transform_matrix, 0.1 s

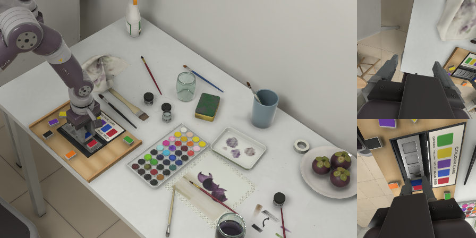R 370 -313 44, 0 0 -100, 99 -10 0, 29. L 477 26 147, 0 0 -100, 0 -100 0, 94. Base. Camera -373 -1198 1385, 54 39 -74, 62 -78 4
right matrix: 0.102 0.995 0.003 0.370 0.995 -0.102 0.002 -0.313 0.003 0.002 -1.000 0.044; gripper: 0.029
left matrix: 1.000 0.000 -0.002 0.477 0.000 -1.000 0.002 0.026 -0.002 -0.002 -1.000 0.147; gripper: 0.094
base: 0.000 0.000 0.000

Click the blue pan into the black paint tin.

right matrix: 0.101 0.995 0.003 0.369 0.995 -0.101 0.002 -0.313 0.003 0.002 -1.000 0.040; gripper: 0.001
left matrix: 1.000 0.000 -0.001 0.476 0.000 -1.000 0.001 0.026 -0.001 -0.001 -1.000 0.147
